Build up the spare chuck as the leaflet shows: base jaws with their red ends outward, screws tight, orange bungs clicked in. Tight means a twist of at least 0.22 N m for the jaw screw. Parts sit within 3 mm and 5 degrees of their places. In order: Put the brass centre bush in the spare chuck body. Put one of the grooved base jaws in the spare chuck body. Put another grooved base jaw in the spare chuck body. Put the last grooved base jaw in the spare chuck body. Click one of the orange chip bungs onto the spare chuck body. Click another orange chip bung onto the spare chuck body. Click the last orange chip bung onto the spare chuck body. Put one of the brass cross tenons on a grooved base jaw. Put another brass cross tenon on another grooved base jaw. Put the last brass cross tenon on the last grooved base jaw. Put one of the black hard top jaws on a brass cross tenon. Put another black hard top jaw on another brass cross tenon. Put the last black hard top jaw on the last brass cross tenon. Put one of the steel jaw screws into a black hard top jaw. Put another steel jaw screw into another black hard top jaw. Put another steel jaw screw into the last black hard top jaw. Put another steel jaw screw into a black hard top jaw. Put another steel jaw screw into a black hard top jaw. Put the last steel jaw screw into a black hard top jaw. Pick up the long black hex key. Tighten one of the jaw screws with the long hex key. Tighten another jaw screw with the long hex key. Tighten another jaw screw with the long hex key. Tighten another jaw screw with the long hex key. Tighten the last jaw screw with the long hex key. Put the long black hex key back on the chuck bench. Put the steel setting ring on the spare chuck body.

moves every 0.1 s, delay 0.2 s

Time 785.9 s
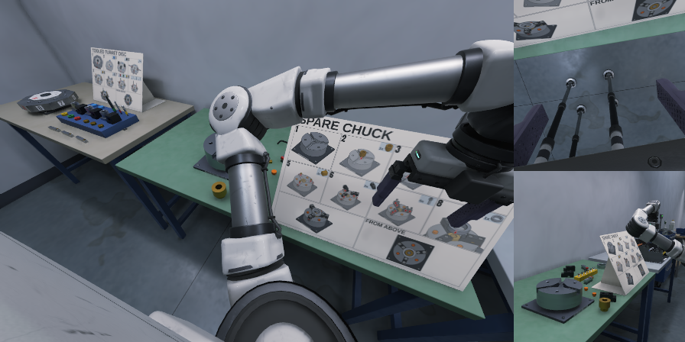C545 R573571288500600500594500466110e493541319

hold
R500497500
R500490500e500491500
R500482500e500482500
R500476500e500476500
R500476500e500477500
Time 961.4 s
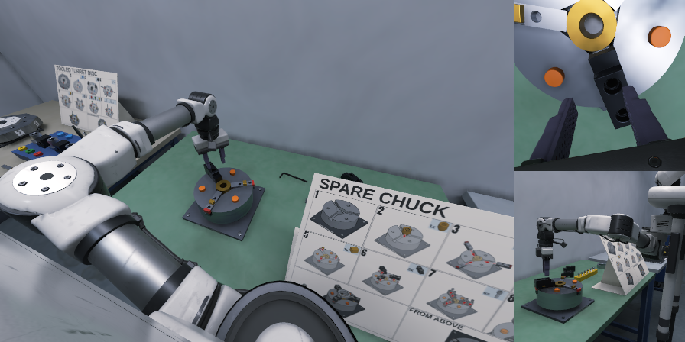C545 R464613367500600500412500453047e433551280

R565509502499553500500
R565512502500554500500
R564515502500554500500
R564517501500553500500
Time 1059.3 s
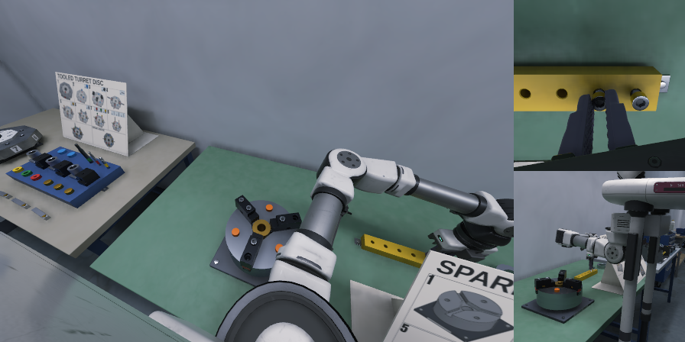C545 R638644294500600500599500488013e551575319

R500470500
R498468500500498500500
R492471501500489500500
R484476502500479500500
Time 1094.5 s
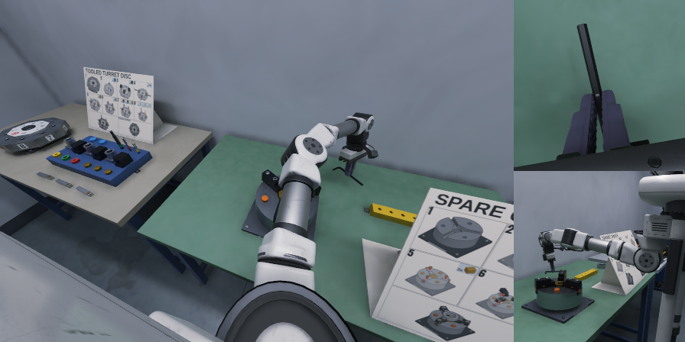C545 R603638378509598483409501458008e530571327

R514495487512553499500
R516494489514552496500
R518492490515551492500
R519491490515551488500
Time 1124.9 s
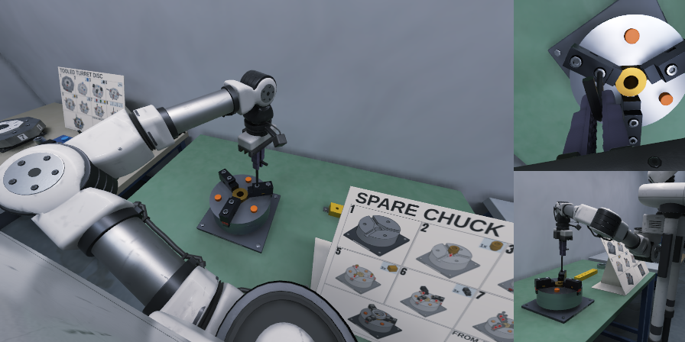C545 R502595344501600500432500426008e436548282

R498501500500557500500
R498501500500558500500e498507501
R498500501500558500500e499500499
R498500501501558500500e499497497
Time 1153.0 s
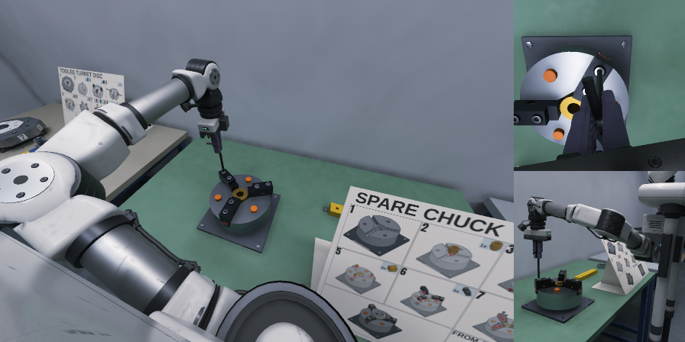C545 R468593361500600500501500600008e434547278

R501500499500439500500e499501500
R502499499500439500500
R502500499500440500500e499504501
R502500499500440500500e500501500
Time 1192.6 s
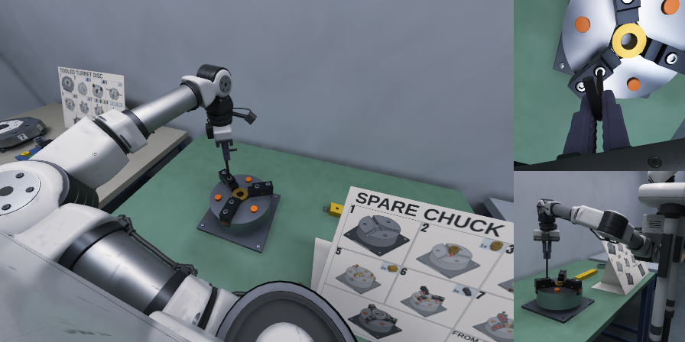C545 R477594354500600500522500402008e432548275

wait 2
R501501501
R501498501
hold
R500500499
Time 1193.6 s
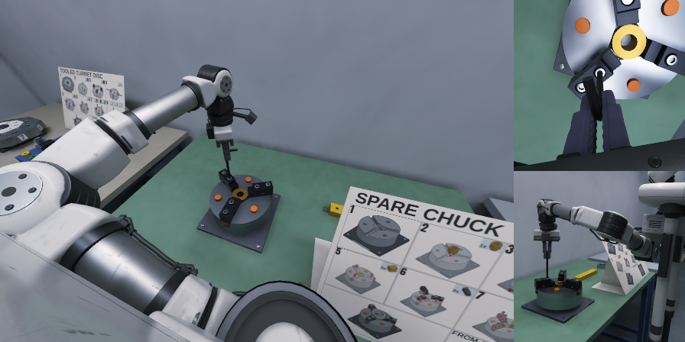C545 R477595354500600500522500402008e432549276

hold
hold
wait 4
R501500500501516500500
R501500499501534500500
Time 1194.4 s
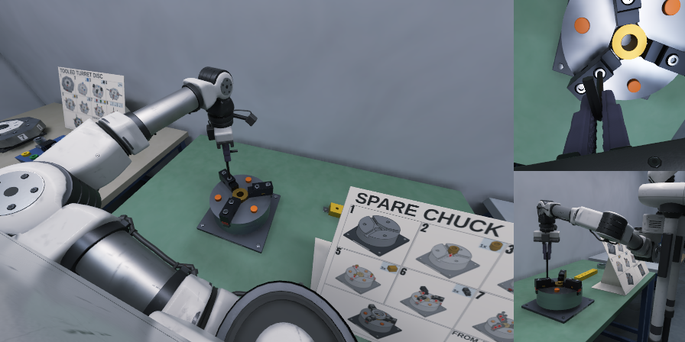C545 R477596354500600500522500402008e432550276

R500500499500548500500
R500501499500555499500
R499501499500559499500e497512502
R499501498501560499500e498504498
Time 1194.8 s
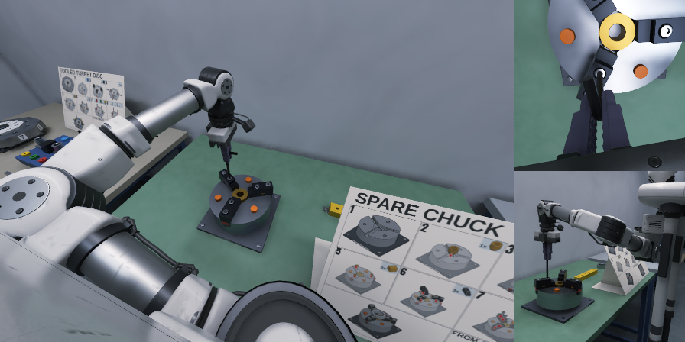C545 R477596354500600499472499404008e431553277

R499500499501560500500
R498500499501560500500e499499497
R498500500500560500500
R498500501500560499500e499502500
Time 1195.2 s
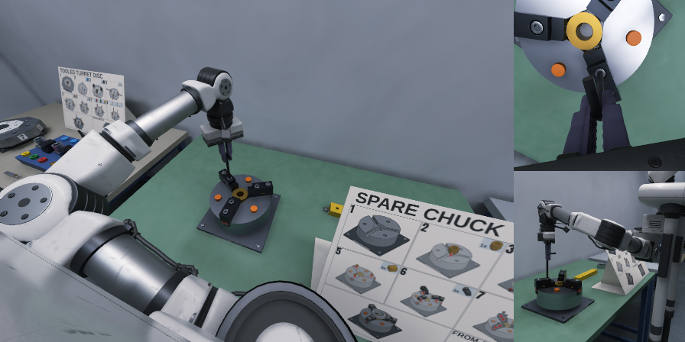C545 R476595353500600500409500458008e430556277

R498500501500560500500e500498499
R498500501501560500500
R498500502501560500500e500499499
R499500502500560500500e501498500
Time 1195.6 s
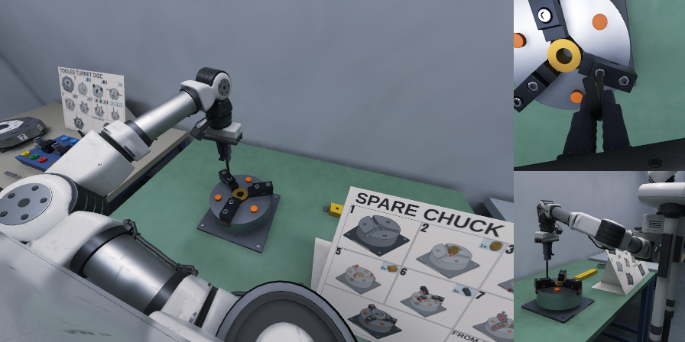C545 R476596353500600499409500541008e430556277

R499500503500560500500
R500500502501560500500e500500500
R500500503500559499500e500499500
R500500502501559499500e501496500
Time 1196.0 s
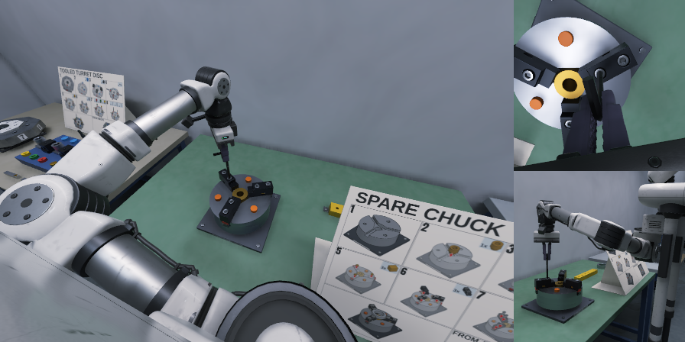C545 R475595354500600499472500596008e430556277

R501500503501560500500e501498501
R501500502501560500500
R502500502500560500500e501501502
R502500502500560500500e501499501
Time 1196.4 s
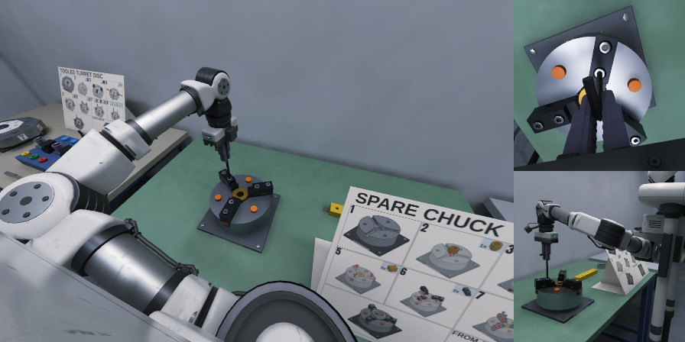C545 R475596355500600500553500585008e430556278

R502500501501560500500
R502500501501559500500
R502500501501553500500
R502500501501543500500e500502501
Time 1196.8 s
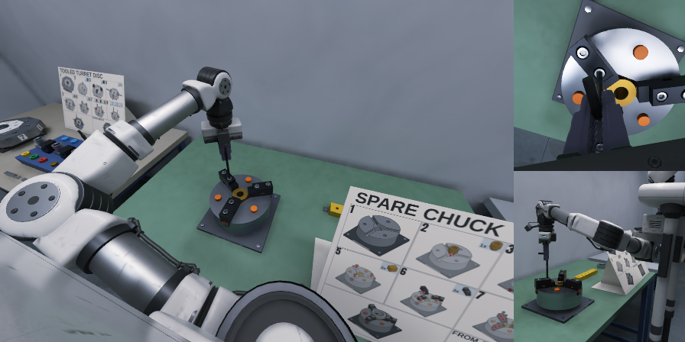C545 R476596355500600500599500516008e430557279

R501500500501526499500
hold
hold
R500500501500500500500
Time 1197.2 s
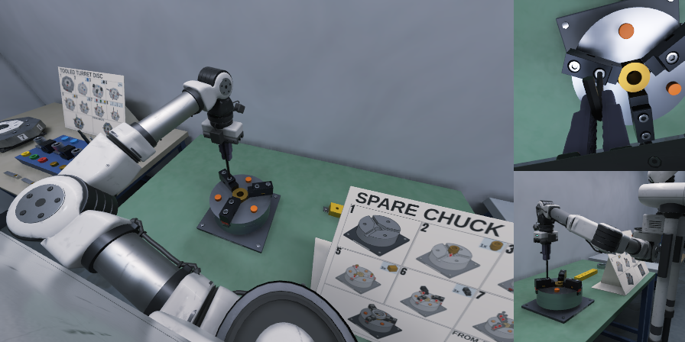C545 R476596355500600500594500465008e430559280

hold
hold
R500499500501497500500
R500498501501493500500
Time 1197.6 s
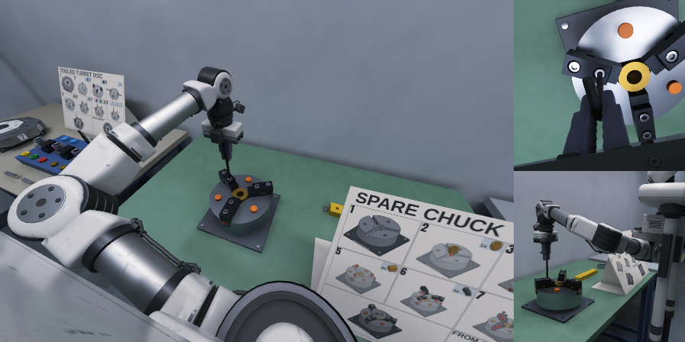C545 R476596355500600499594500465008e430559280

R500495501501486500500
R500492501500478500500
R499493501501463500500
R498497500500449500500e502482492
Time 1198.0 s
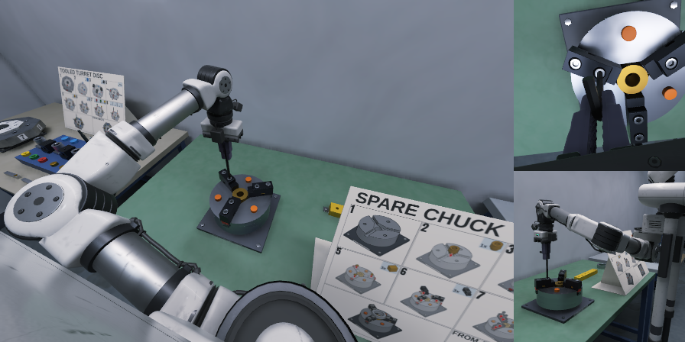C545 R476595355500600500598500478008e430558280

R497500499500441500500
R498499499500440500500
R498500498500439500500
R499499498500439499500e502490495
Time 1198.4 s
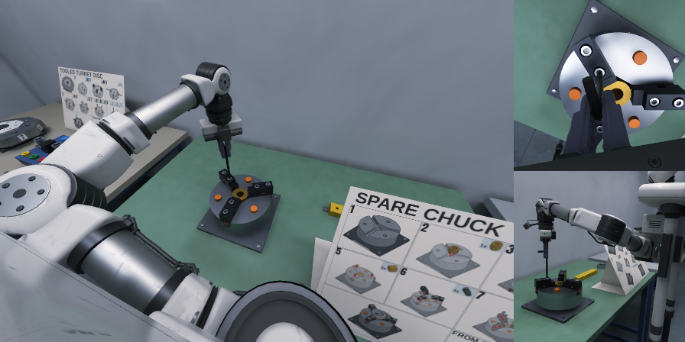C545 R476593355500600500587500549008e432552277

R499500498500439499500e500495496
R500500498500440500500e500496497
R500500497500440500500e499499497
R500500497500439500500e499500497
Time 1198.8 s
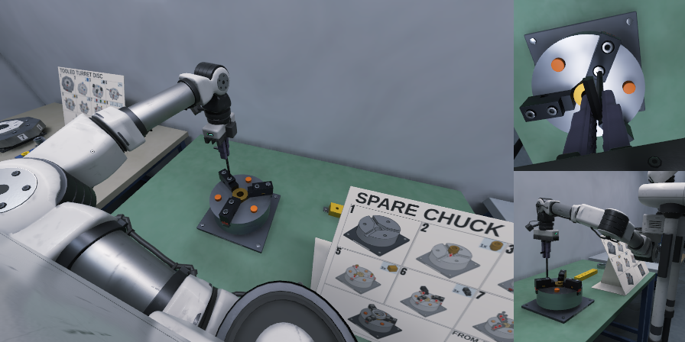C545 R475593354500600500519500598008e432547275

R500500498500439500500e499503500
R501499499500439500500e500500500
R502499499500439500500e499502500
R502499499500439500500
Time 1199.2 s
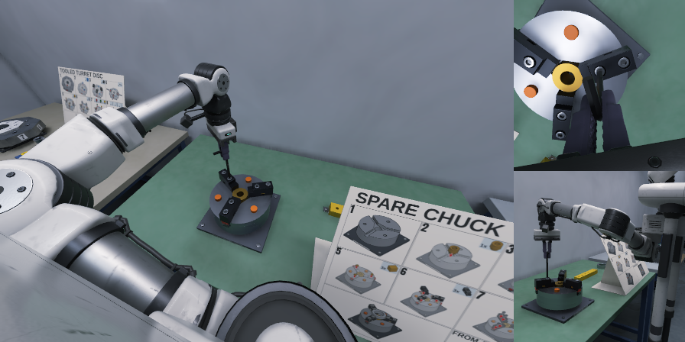C545 R475593353500600500438500579008e432547274

R502500499500440500500e500500500
R502500499500439500500e501498500
R502500500500439500500e499504502
R502500501500439500500e501498501
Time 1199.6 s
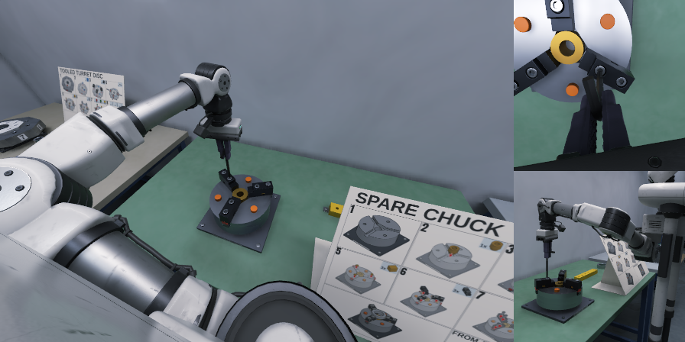C545 R476593353500600500400500504008e432546274

R502500501500439500500e500503503
R502500501500439500500e502498502
R501500502500440500500e500503503
R501500502500441500500e502498502
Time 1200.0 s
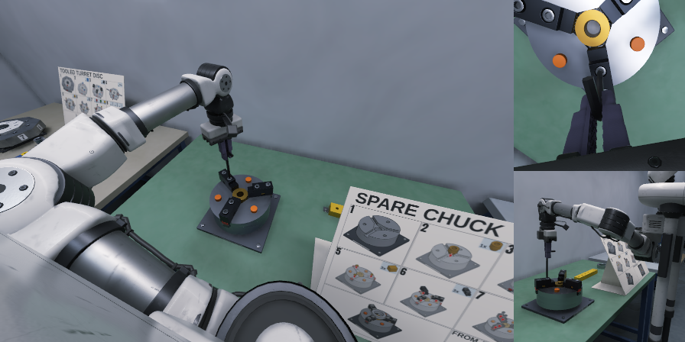C545 R477593353500600500433500426008e432547275

R501501502500446500500e500504503
R500501502500455500500e500504503
R500502501500473500500
R500503500
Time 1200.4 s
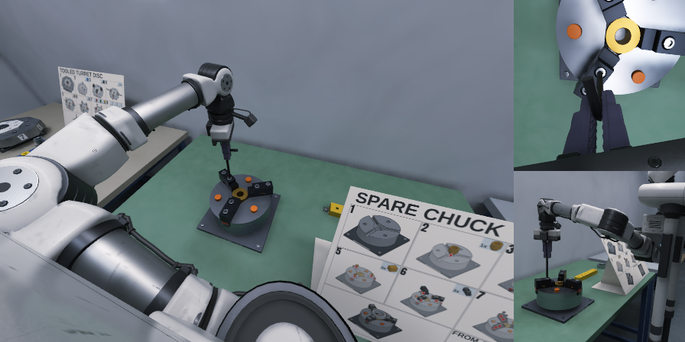C545 R477594354500600500506500400008e433547275

R500504500
R500504500
hold
R500504500
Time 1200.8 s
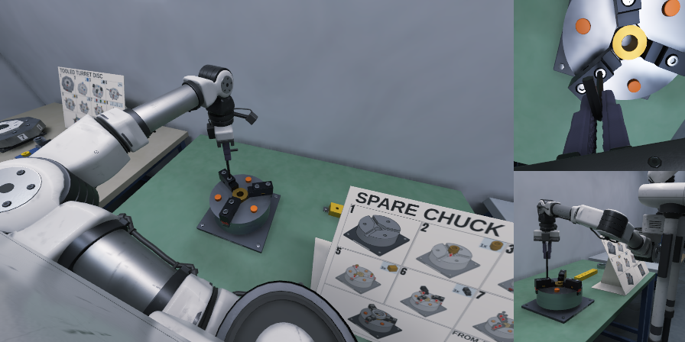C545 R477595354500600500522500402008e432548276

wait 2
R499500500
R499497499
R499498499
R500500500500500500500
R500504500
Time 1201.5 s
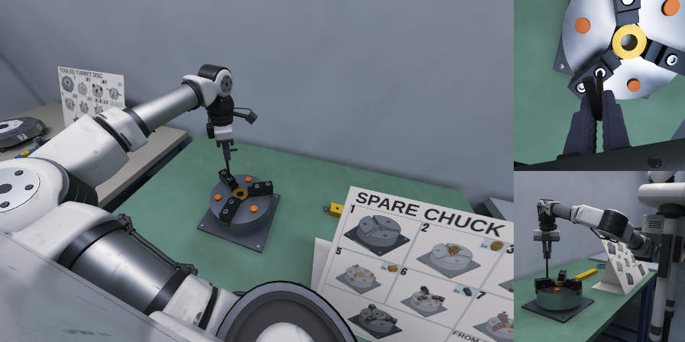C545 R477594354500600500522500402008e432547275

R500505500
R500503500
hold
hold
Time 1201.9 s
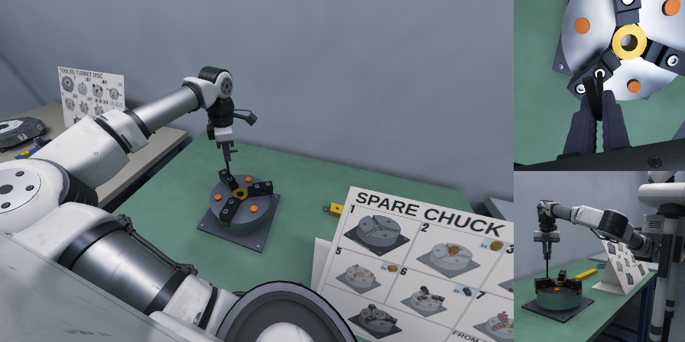C545 R477595354500600500522500402008e432548275

R500500499500516500500
R500501499500533500500
R500501498500547500500
R499501498500554500500
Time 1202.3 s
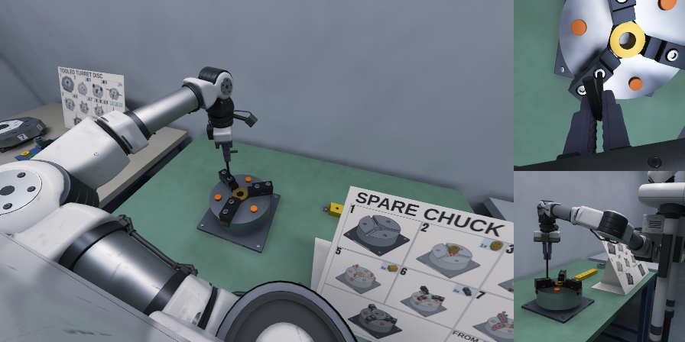C545 R477595354500600500507500400008e432549276

R499501498500558500500e495521505
R498501499500559500500e497511502
R498501499500559500500e499502499
R498501499500559500500
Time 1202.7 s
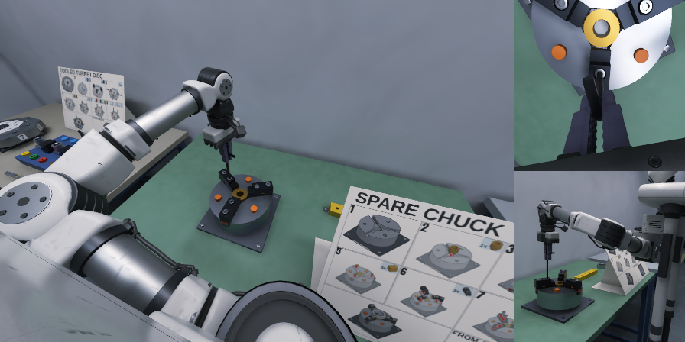C545 R477596353500600500436500423008e430555277

R498501499500559500500e500497498
R498500500500559500500
R497500501500559500500e500499499
R498500501500559500500e500499499
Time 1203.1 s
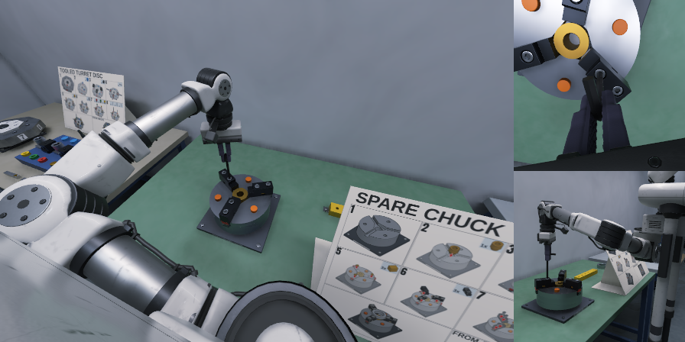C545 R476596353500600500400500497008e430556277

R498500502500559500500
R499500502500559500500e500498499
R499500502500559500500e501498501
R499500502501559500500e500500500
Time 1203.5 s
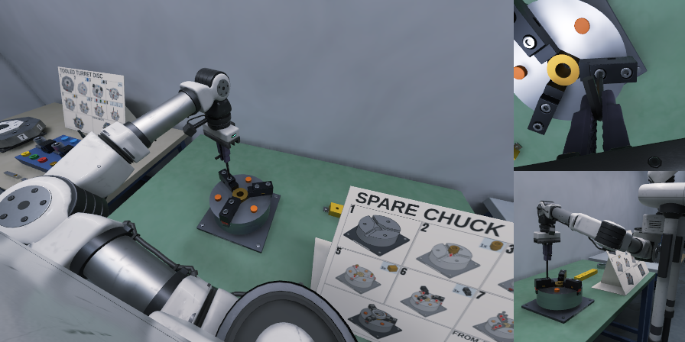C545 R475596353500600500431500572008e430557277

R500500502501559500500e501498500
R500500502500559500500
R501500502500559500500e501501503
R501500502500558500500e501498502
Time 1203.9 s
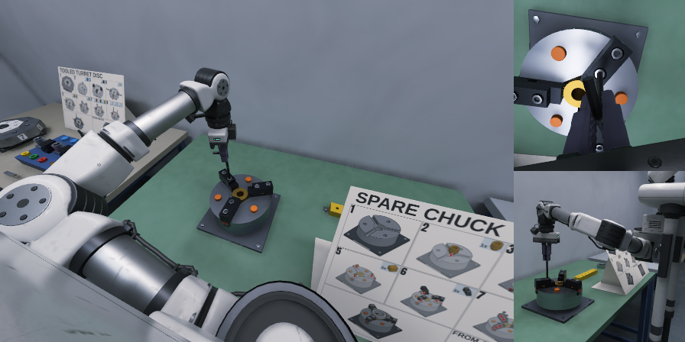C545 R475596354500600500508500600008e430556277

R501500502500552500500
R501500501500543500500
R501500501500526500500
R500500500500512500500
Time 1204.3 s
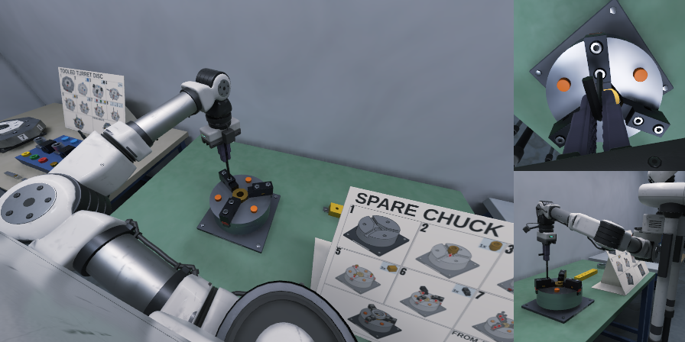C545 R475596355500600500575500566008e430557278

hold
hold
R500499500499499501500
R500498500499495501500
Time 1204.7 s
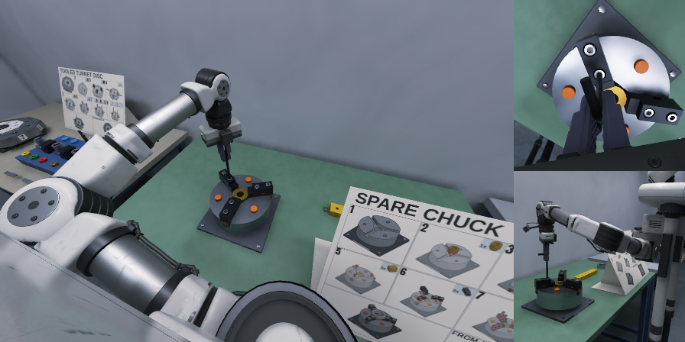C545 R475596355501600501584499554008e430559278

R499493500499492501500
R499487499499490500500
R500481495500484500500
R501481491501475500500
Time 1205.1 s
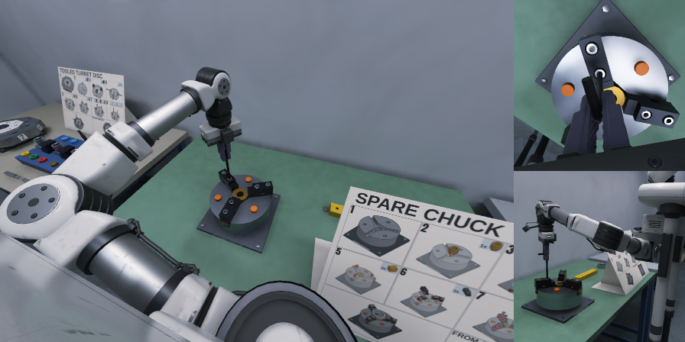C545 R475595355500600500579500561008e430558278

R501483487501462500500e501478484
R501486484500452500500e502475481
R502490484500447500500e500485485
R502492486500446500500e498493489
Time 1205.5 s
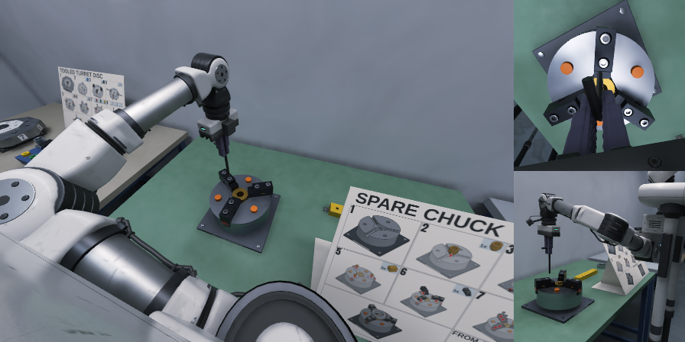C545 R475588351500600500547500588008e431551275

R502495488500446499500e497499492
R502497489500446500500e498498492
R502499490500445500500e498500494
R501500492500445500500e498499494
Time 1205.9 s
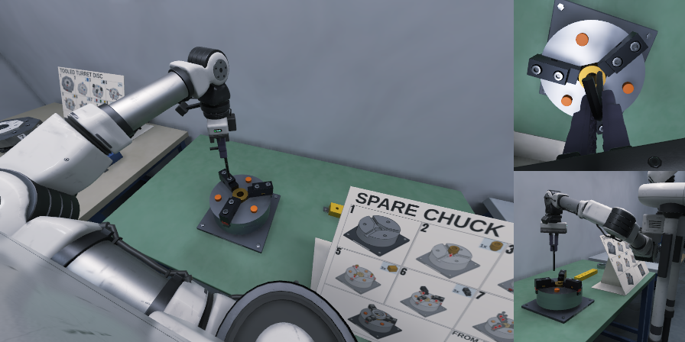C545 R476585345500600500472500596008e430546269

R501502493500445499500e497502495
R501503493500445500500e498499494
R502504493500445500500e498501495
R502504493500446500500e499499495
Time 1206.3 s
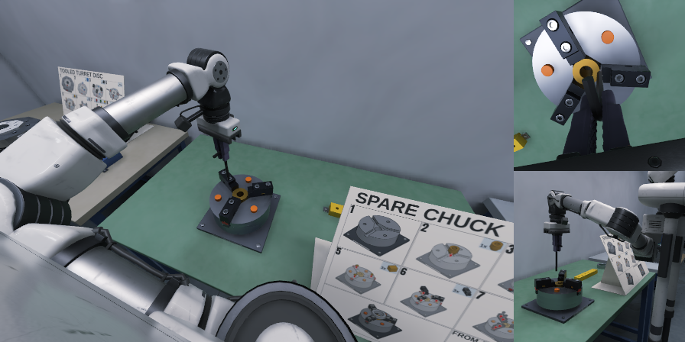C545 R477585342500600500413500548008e430546267

R501504494500446500500e498501495
R500504493500445500500e498500494
R500505493500445500500e497503495
R500504492500445500500e498500493
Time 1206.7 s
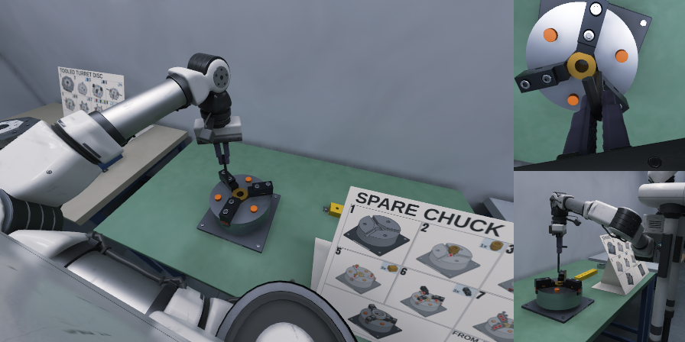C545 R477587339500600500404500473008e429546265

R500504491500446500500e498501493
R500503490500446500500e498499491
R500502489500446500500e497500491
R500501488500449500500e498499490
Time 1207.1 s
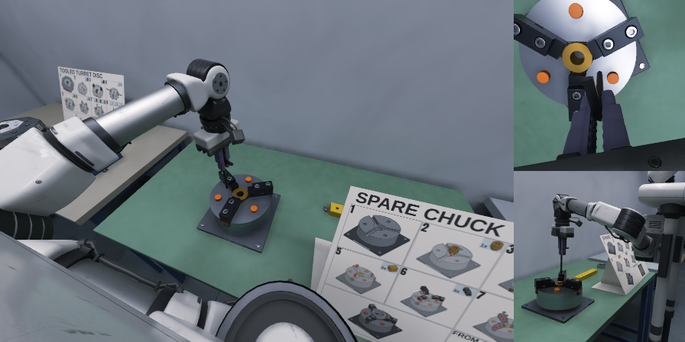C545 R477588336500600500450500413008e428546262

R500500490499460500500e499496489
R499499492499473500500e499499493
R499499496500486500500e498503498
R500500499500495500500
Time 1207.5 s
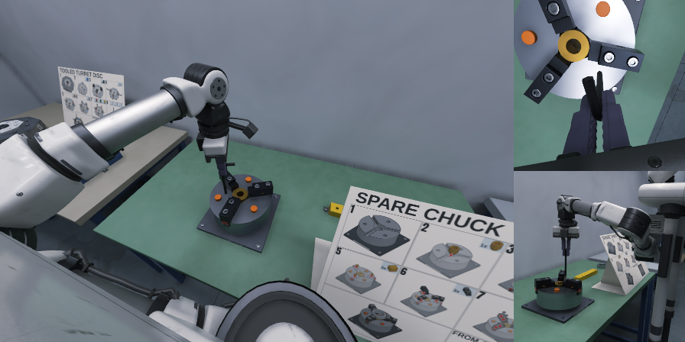C545 R477589331500600499512499401008e427546257

hold
R500500500
hold
hold
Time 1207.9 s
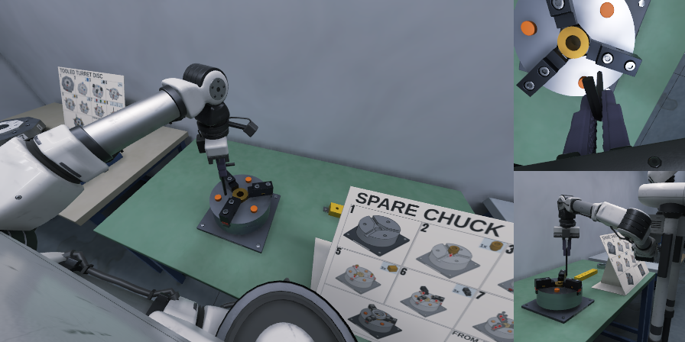C545 R477589331500600499520499402008e427547257

hold
hold
R499500500
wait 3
R504501497
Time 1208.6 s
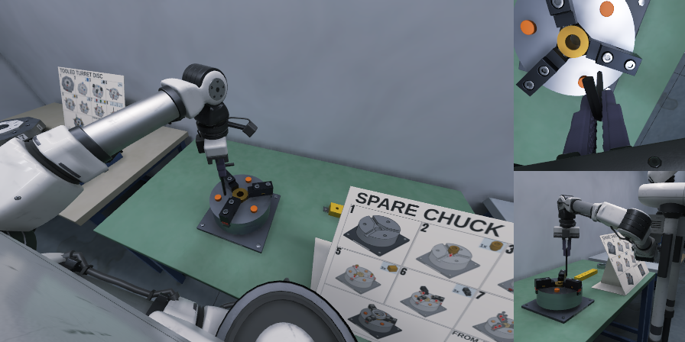C545 R477589331500600499520499402008e427547257

R508502494500499500500
R511504492
R511505492501499500500
R508507494
R504506497
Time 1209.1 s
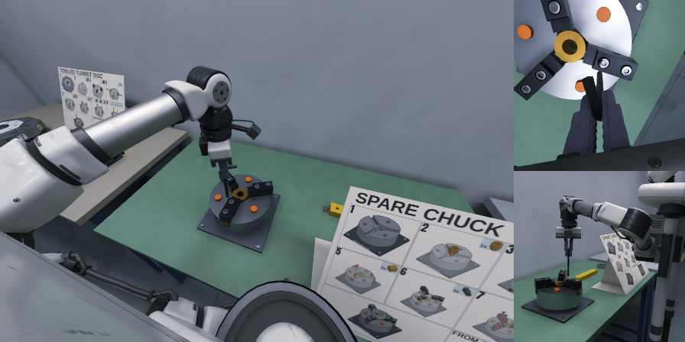C545 R480590329500600499521499402008e427546257

R502504499
hold
R500500500
hold
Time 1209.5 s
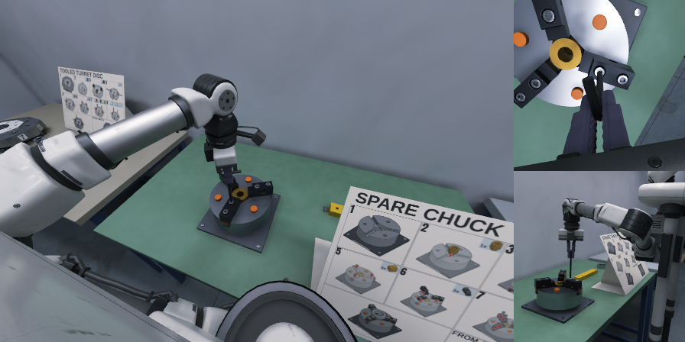C545 R482592327500600500521500402008e426547256

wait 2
R499501501
R499502501
R500503500
R500504499
R500505500
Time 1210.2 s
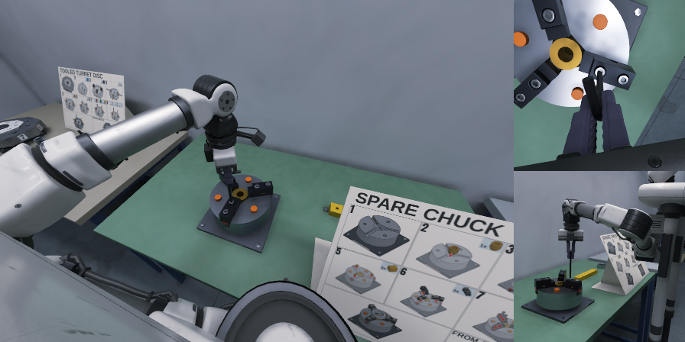C545 R482593327500600500521500402008e426547256

R500503500
hold
hold
R500500499500516501500
